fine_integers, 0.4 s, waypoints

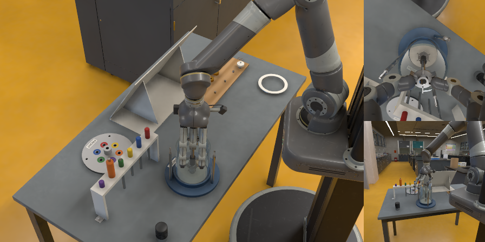R 460 133 205, 0 1 -100, -14 99 1, 25, tips 0 -27 158, 30 110 168, 0 21 160, -30 109 169. Base. Camera 291 1197 1431, 13 -67 -73, -98 -19 0
46037,13285,20478,2263,-31326,-171,2473,0,-2722,15806,3034,11008,16800,0,2082,16032,-3034,10864,16861,0,0,0

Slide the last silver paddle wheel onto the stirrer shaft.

46016,13332,17880,2274,-31353,-178,985,0,-2362,15623,3034,11037,16786,0,1518,15795,-3034,10866,16856,-1,1,-2
